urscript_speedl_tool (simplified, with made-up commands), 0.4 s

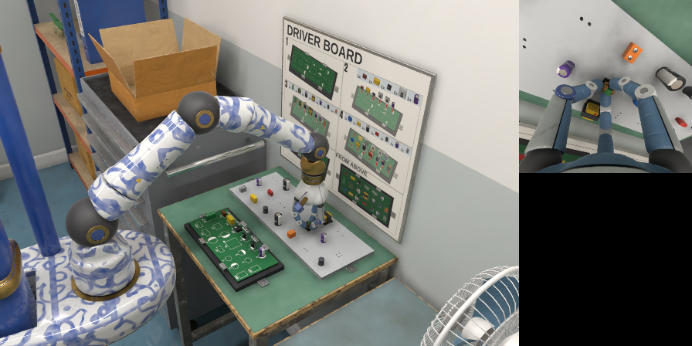R 139 855 1048, 0 100 0, -54 0 84, 13, tips 0 -13 147, 13 7 147, -13 8 147. Base. Camera 879, 0 55 84, 100 1 0

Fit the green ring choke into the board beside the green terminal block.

speedl(in_tool([0.003, 0.003, -0.027, 0.00, 0.00, 0.00]), a=5)
rq_move(255)
set_thumb([0.000, 0.002, -0.002])
set_index([-0.012, -0.005, -0.005])
set_middle([0.013, -0.009, -0.006])
set_base([0.000, 0.000, 0.000])
